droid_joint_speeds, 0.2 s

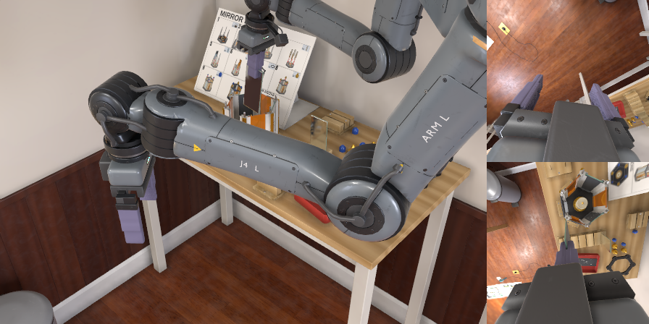R joints 2 -3 54 101 -32 -93 20, 331 -533 306, 10 -9 -99, -66 -75 0, 2. L joints 16 -6 -21 85 1 -103 21, 496 63 344, 0 0 -100, 0 -100 0, 94. Torso joints 754. Base. Camera 282 712 917, 6 -81 -58, -100 -5 -3

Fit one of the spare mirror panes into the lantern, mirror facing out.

[0.47, 0.52, -0.09, -0.66, 0.12, -0.18, -0.05, 1.00, 0.00, 0.00, 0.00, 0.00, 0.00, 0.00, 0.00, 0.00, 0.000, 0.000, 0.000, 0.00]
